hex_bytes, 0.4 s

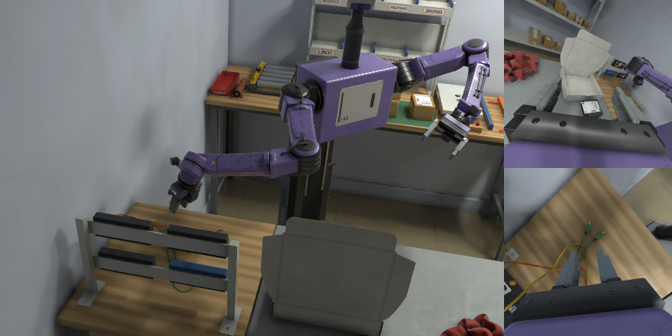R -195 1051 1415, -28 92 26, 67 0 74, 35. L 635 825 1483, -63 25 -73, -77 -32 55, 94. Base. Camera 1222, 2 53 85, 100 -4 0

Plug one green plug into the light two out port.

8A17DEB1C6CC774B3EA1F800800800800800800000800800800
